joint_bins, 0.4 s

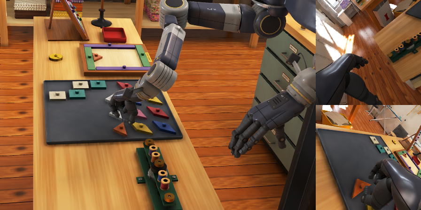R joints 11 86 -106 77 56 -96 125, 552 -108 42, 3 -5 -100, 57 -82 6, 10, tips 17 29 106, 18 64 108, 7 44 74, -10 40 66, -21 39 60. L joints -95 -67 143 126 80 -112 21, 335 349 250, 0 0 -100, -100 0 0, 96, tips 15 12 123, 21 -106 124, 4 -106 125, -13 -107 122, -28 -104 102. Torso joints 546. Base. Camera 812 1149 827, -25 -84 -49, -97 23 10

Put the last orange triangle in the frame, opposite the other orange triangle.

126 125 126 126 126 129 130 27 128 128 128 128 128 128 128 128 128 128 128 128 128 128 128 128 127 129 127 129 128 128 255 128 128 128 128 128 128 128 128 128 128 128 128 128 128 128 127 128 128 128
